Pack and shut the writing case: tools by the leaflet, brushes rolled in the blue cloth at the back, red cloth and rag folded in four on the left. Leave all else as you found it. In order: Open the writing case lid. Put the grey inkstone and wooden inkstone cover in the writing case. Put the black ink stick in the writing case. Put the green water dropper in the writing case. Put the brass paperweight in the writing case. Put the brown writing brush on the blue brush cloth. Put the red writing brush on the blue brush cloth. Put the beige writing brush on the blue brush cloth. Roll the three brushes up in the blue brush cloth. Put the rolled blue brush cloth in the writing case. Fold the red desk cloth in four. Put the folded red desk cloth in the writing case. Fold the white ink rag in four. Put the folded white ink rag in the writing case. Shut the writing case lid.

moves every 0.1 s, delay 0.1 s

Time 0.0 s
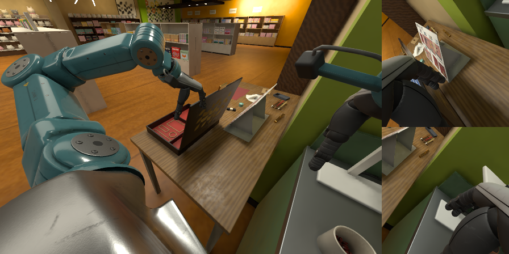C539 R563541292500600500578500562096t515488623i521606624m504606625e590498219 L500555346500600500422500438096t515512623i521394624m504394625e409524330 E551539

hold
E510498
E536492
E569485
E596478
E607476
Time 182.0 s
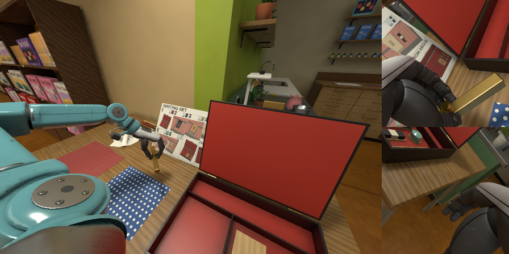C529 R600595191500600500516500599080t515499625i521594625m504594626e561518114 L461588355505599487407500463012t515468624i522441625m504440626e391524302 E549529

Lt502479492i499512495m500510495
Lt502477492i499513495m500511495
Lt502476491i499514495
hold
hold
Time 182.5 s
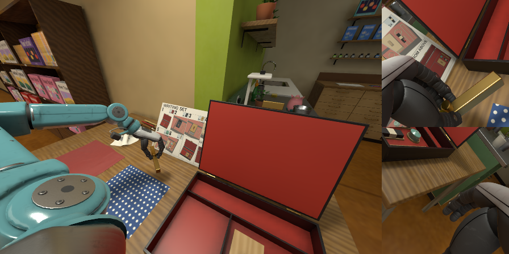C529 R601595191500600500516500599080t515499625i521594625m504594626e561518114 L461588355505599487407500463012t516468624i522440625m504441626e391524302 E549529

Lt502477491
hold
Lt502478492i498512495m501510495
hold
hold
E491503
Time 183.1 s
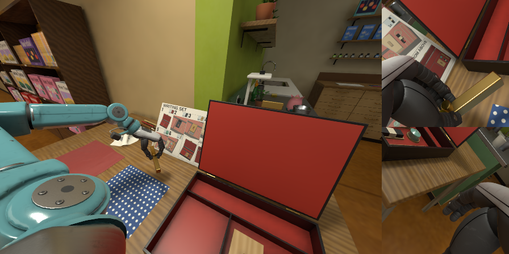C529 R601595191500600500516500599080t515499625i521594625m504594626e561518114 L461588355505599487407500463012t516468624i521440625m505441625e391524302 E549529

E467510
E434521
E401531
E377539
Lt501479492 E366542
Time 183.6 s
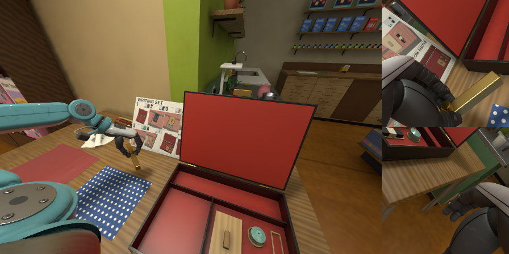C533 R606594215500600500493500600080t515499625i521594625m504594626e586516131 L433586344508599488418500443012t516468624i520440625m505441625e377522276 E535533

E370541
E388535
E419526
hold
hold
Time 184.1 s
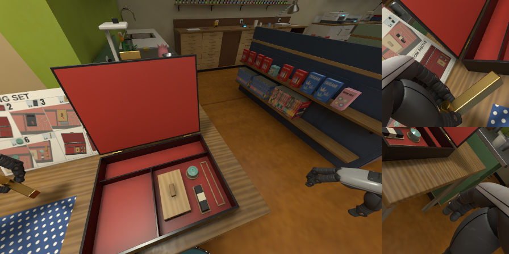C545 R593590285500600500434500576080t515499625i521594625m504594626e627512206 L378582283513599495469500405012t516468624i520440625m505441625e374518195 E498544

hold
hold
hold
hold
hold
L507499502500502500500
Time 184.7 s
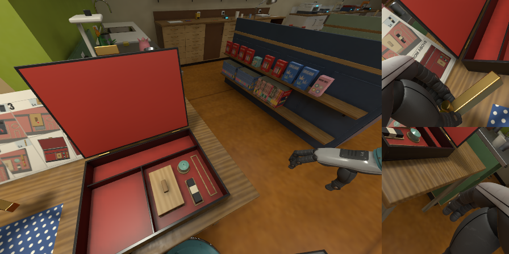C546 R589589292500600500429500571080t515499625i521594625m504594626e629512215 L374582275514599496476500403012t516468624i520440625m505441625e376518187 E494546

L515499503500505500500t500477492i500513495m500510495
L522498505500507501500
L525498506500508501500
L529499506500508500500
L530499507501509500500
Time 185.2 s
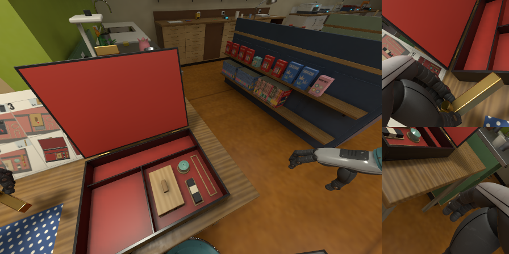C546 R589589292500600500429500571080t515499625i521594625m504594626e629512215 L384582277512599495466499406012t515468624i521441625m504441625e375518188 E494546

L531499507501509500500t501479492i500512496
L531498507501510500500
L531498507500510501500m500509496
L532498507500510501500i499511496
L532499507500509500500t501480493
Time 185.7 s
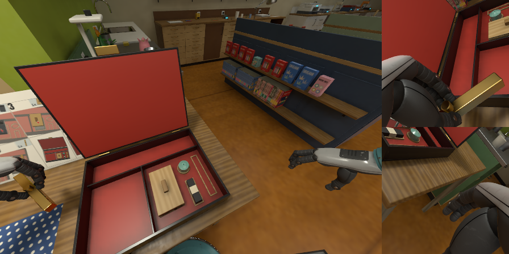C546 R589589292500600500429500571080t515499625i521594625m504594626e629512215 L400582281510599494450500413012t515468624i522441625m504441625e372519194 E494546

L531499507501509500500
L531499507501510500500
L531499507501510500500
L531499507500509500500t500481493i500510496
L531498507500509501500
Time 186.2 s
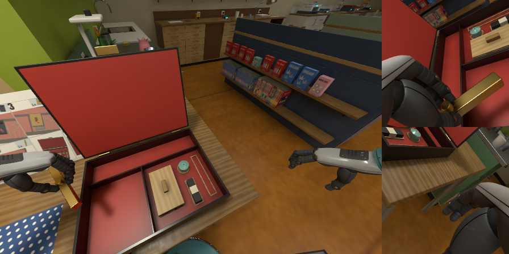C546 R589589292500600500429500571080t515499625i521594625m504594626e629512215 L417582284509599493436500423012t515468624i521441625m504441625e368523204 E494546

L531498507501508500500
L531499507501506499500
L531500507501504498500t501479493i499511496
L531500507501504498500
L531500506501504499500
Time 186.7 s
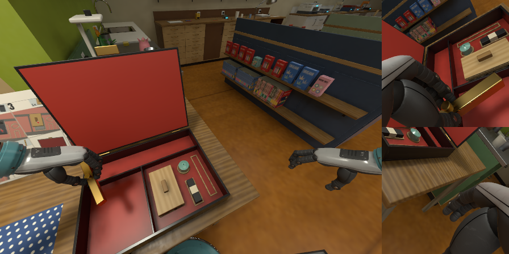C546 R589589292500600500429500571080t515499625i521594625m504594626e629512215 L433582288509599493427502431012t515468624i521441625m504441625e364533220 E494546

L531500506501504499500
L531500507501504499500
L531501507501504498500
L531501506501505498500e511519536
L531501506501505499500e512517536
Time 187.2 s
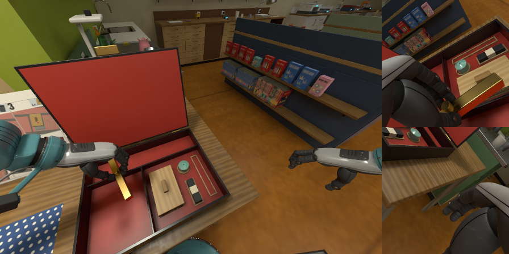C546 R589589292500600500429500571080t515499625i521594625m504594626e629512215 L450583292511599494422504437012t515468624i521441625m504441625e366546238 E494546

L531502506501504499500
L531502506501504499500
L530502506501504498500
L530502507501504498500
L531503506500504499500t501480493i499510496
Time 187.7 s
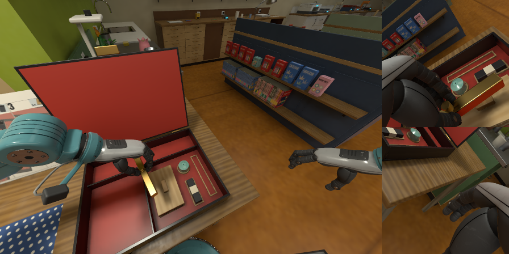C546 R589589292500600500429500571080t515499625i521594625m504594626e629512215 L466585295512599494418507444012t515468624i521441625m504441625e374555256 E494546

L531503506500505499500
L530503507501504498500
L530503507501504498500
L530503506501504499500
L530504507501505499500
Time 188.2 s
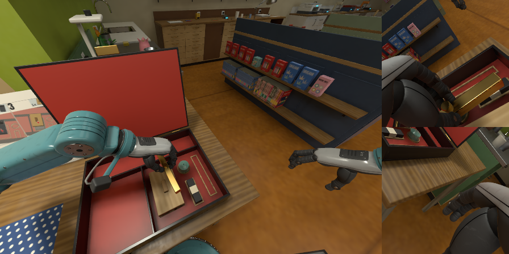C546 R589589292500600500429500571080t515499625i521594625m504594626e629512215 L483587298514599494414509451012t515468624i521441625m504441625e387562270 E494546

L530504507501504497500
L530504507502504497500
L530505507501504497500
L530506507501504497500
L529507507501503497500
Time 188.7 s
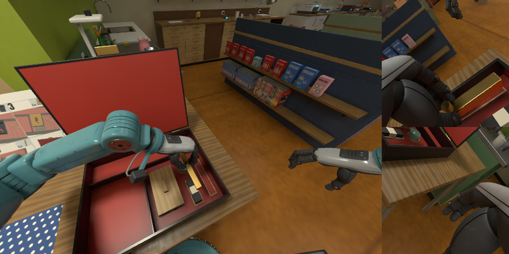C546 R589589292500600500429500571080t515499625i521594625m504594626e629512215 L499590302518598494410513458012t515468624i521441625m504441625e400567280 E494546

L527509507501504496500e520506509
L522514506501504496500
L516520504502504496500
L509523502501503497500
L503523500
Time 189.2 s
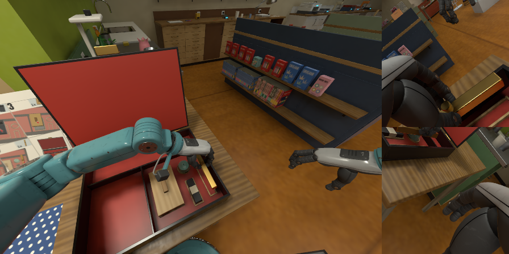C546 R589589292500600500429500571080t515499625i521594625m504594626e628512215 L511599305523597494409520464012t515468624i521441625m504441625e409572282 E494546

L500519500
L499514500
L499507500
hold
L500501500500500501500
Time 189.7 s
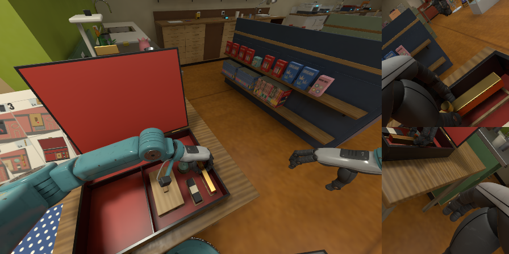C546 R589589292500600500429500571080t515499625i521594625m504594626e629512215 L511606305524597494409521465012t515468624i521441625m504441625e409577280 E494546

Lt502479492i500511496
hold
L500501501
L500503501499499500500
L500505502t501478492
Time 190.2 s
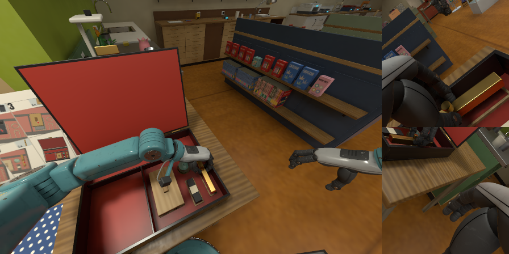C546 R589589292500600500429500571080t515499625i521594625m504594626e629512215 L511606305524597495409521465012t515468624i522441625m504441625e409577280 E494546

L500507502499499500500
L500507502t501477491i499511496
L501507501t501477492
L502507501499500500500
L503507501
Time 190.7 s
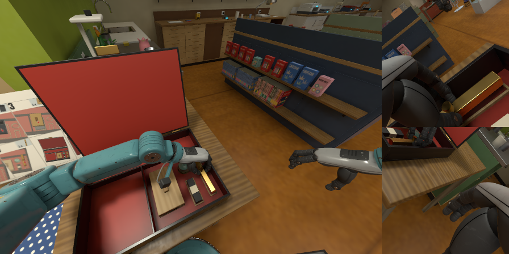C546 R589589292500600500429500571080t515499625i521594625m504594626e629512215 L511609306525597495409521464012t516469624i521442624m504443625e409578278 E494546

L503506501t500478492i499509496m500505497
L503506501
Lt499479493i500508497m500503498
L503505501
Lt498478492
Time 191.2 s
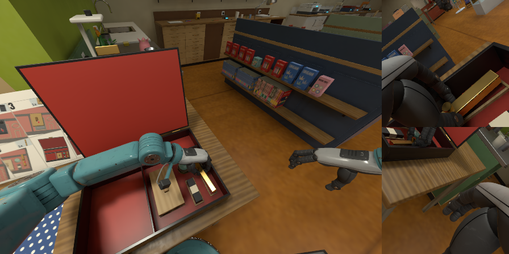C546 R589589292500600500429500571080t515499625i521594625m504594626e629512216 L511610306526596495410523463012t516470625i521442624m504444624e409579278 E494546

hold
hold
L504503501
L503501501498500501500
L503500501499500500500
L503498501500501499500
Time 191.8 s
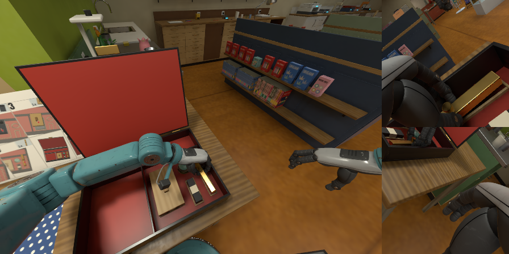C546 R589589292500600500429500571080t515499625i521594625m504594626e629512215 L511610306527596495410523463012t516470625i522442624m504444625e408579277 E494546

L502497500501501498500
L502496500501500497500
L502495500502500495500
L501496500502501495500t500477492m500505497
L500498500502501495500
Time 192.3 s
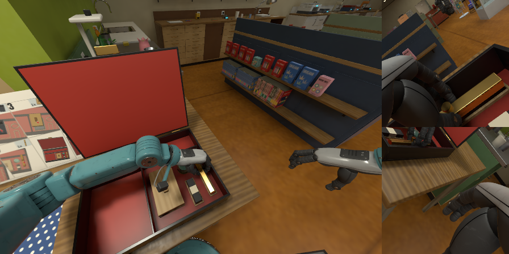C546 R589589292500600500429500571080t515499625i521594625m504594626e629512215 L511610305532595497411529463012t514469624i522442624m504442625e406580275 E494546

L500499500502500495500
L499499500502500496500
L500499499502500497500t502478492i499509497m501508497
hold
L500499500i499510496m501509496
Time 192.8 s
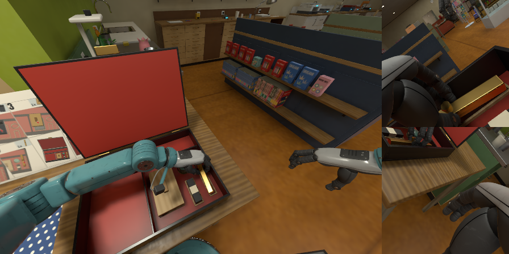C546 R589589292500600500429500571080t515499625i521594625m504594626e629512215 L510610305539592500414536465013t513468624i522441625m504440625e404582272 E494546

hold
hold
L499499499499499500500t503478492
L499499499499498500500
L500499499500497500500
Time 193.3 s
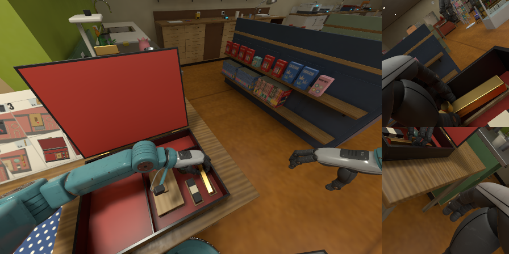C546 R589589292500600500429500571080t515499625i521594625m504594626e629512215 L510610305539592500414537465012t513468624i522441625m504440626e404582271 E494546

L500499499500496499500
L500500499499495499500
L499501499499495500500
L500502499t504477492m500510496
L500502499
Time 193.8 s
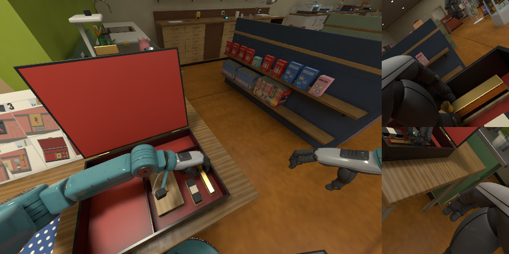C546 R589589292500600500429500571080t515499625i521594625m504594626e629512215 L510610305540592502417537458013t514468624i522441625m504440625e404585269 E494546

L500502500
L499502499
L499502499500500500500
Lt503479492
hold
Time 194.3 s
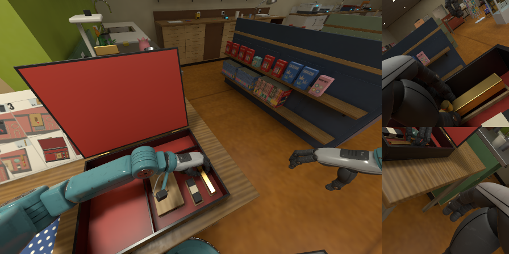C546 R589589292500600500429500571080t515499625i521594625m504594626e628512215 L510611305540592503417537457012t514467624i522440625m503440626e404586268 E494546

hold
L499501500
L499501500500501500500
hold
L498501500500501500500
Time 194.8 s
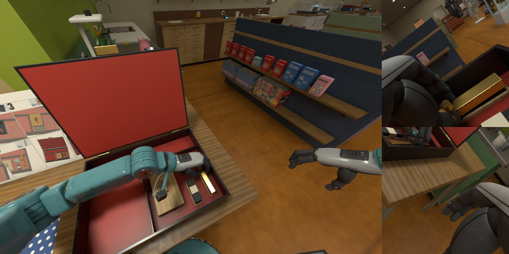C546 R589589292500600500429500571080t515499625i521594625m504594626e628512215 L510611305540592502417537458012t515467624i522440625m503440626e404585268 E494546

L498501500500501500500i499513496m501511495
L498501500500501500500
hold
hold
Lt502481493
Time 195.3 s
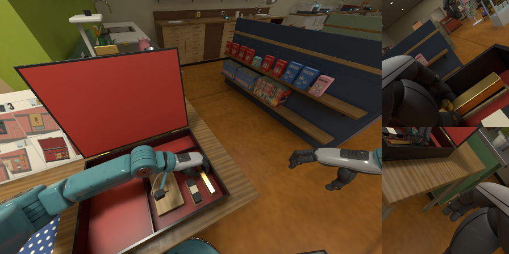C546 R589589292500600500429500571080t515499625i521594625m504594626e628512215 L510611305540592502417537460012t515467624i522439625m504440626e403585269 E494546

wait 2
L500500500t502482494i498512495m500510495
L500499500
hold
L500498501
Lt503479493i500512496
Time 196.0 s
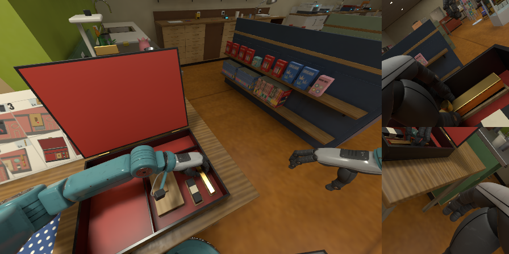C546 R589589292500600500429500571080t515499625i521594625m504594626e628512215 L510611304540592502416537460012t515468624i521440625m503440625e403585269 E494546

L499498502500500500500
hold
hold
hold
L501499500500501500500t502480492
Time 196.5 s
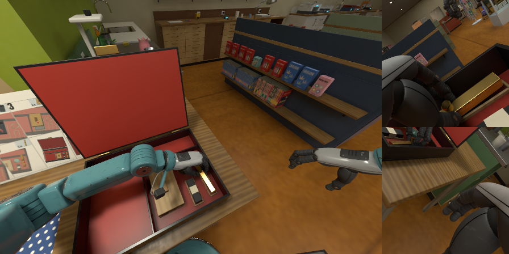C546 R589589292500600500429500571080t515499625i521594625m504594626e628512215 L509611305540592502416537460012t515468624i521440625m503441625e403584269 E494546

L501499500500502500500
L500498500500503500500
L500498500500504500500
L500498501500504500500t501478492i499512495
L501499500500504500500
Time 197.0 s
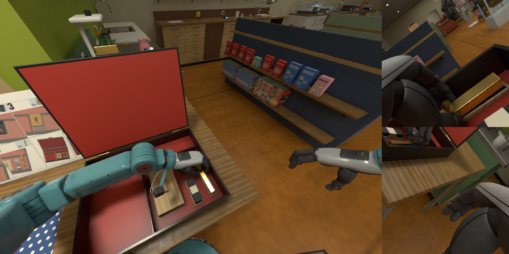C546 R589589292500600500429500571080t515499625i521594625m504594626e629512215 L510611305540592500415537463012t515468624i521440625m503441625e403583270 E494546

L501499500500503500500
L501498500500502500500
L500498500
L500499500500501500500t502477491i499513495
hold
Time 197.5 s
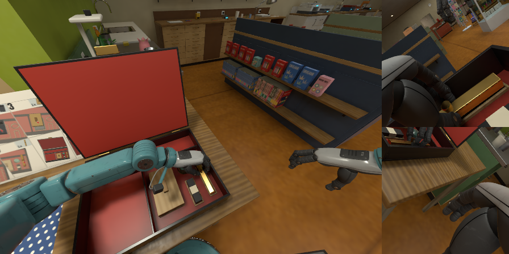C546 R589589292500600500429500571080t515499625i521594625m504594626e629512215 L510611305539592498413537467012t515468624i521441625m503441625e404581272 E494546

hold
Li500513495
L499500499
L499500499500499500500
L499501499
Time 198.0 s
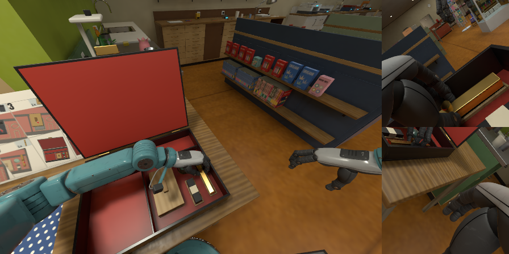C546 R589589292500600500429500571080t515499625i521594625m504594626e628512215 L510611305540592498413537468012t515468624i521441625m503441625e404581272 E494546

hold
L500500500
hold
hold
hold
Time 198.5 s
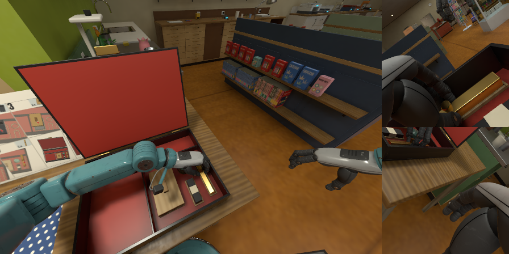C546 R589589292500600500429500571080t515499625i521594625m504594626e629512215 L510612305540592498413537467012t515468624i521441625m503441625e403582272 E494546

L500500499t500488497i500507498m501505498
Lt499500500i500501500m500501500
Lt500501500i500499500m500499500
Lt500501500i500498500m500498500
Lt501501499i500498499m500498499
Lt500502500i500498500m500497500
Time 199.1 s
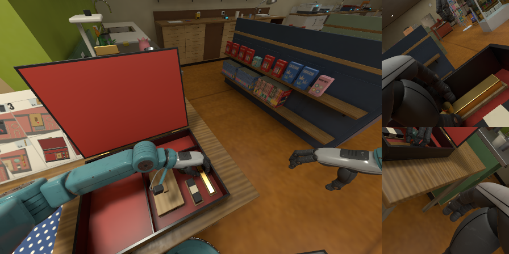C546 R589589292500600500429500571080t515499625i521594625m504594626e629512215 L510612305540592498413537467017t514470624i521438625m503439625e404582272 E494546

Lt500502500i500497500m500497500
Li500498500m499496500
Li500499500
Li500501500
Lm500496501
hold
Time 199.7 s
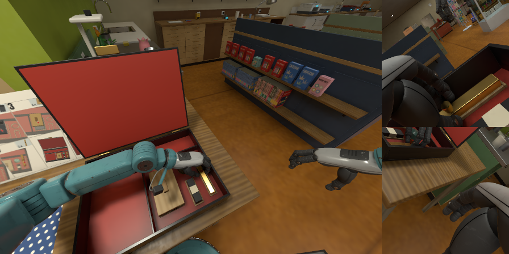C546 R589589292500600500429500571080t515499625i521594625m504594626e629512215 L510612305540592498413537467020t515472624i521436625m503438624e403582272 E494546

hold
L500495501
L499490500m499496501
L497485499m499496501
L496483498
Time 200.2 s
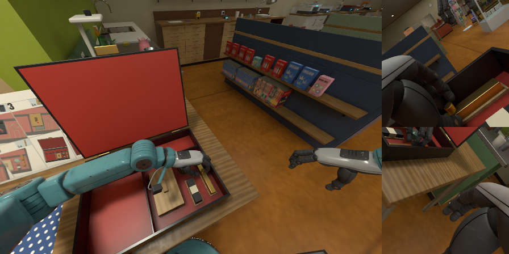C546 R589589292500600500429500571080t515499625i521594625m504594626e628512215 L510609305540592498413537467022t515472624i521436625m503435625e403581272 E494546

L496481497m501499500
L495480498500499500500i500499500m501501499
L494480497501498503500i500498500
L493481496501496505500m501501500
L491481496501495507500e497486508
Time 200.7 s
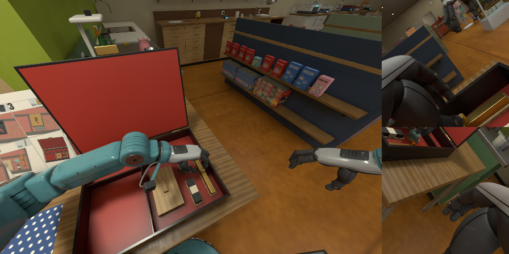C546 R589589292500600500429500571080t515499625i521594625m504594626e629512215 L507599303537593500413535465023t515472624i521435625m503434625e401577273 E494546

L490481496502495508500
L489482496502495508500
L488484496502495508500
L487487496501495508500
L487489497501496507500
